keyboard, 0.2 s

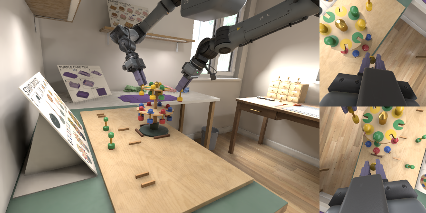R -81 108 865, 43 85 -30, -57 0 -82, 19. L 104 112 790, -44 85 30, 56 0 83, 19. Base. Camera 335, 2 25 97, 100 -6 0

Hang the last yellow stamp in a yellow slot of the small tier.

R> a1 r11 s41 q2 x19 L> a9 r15 s28 q2 x19
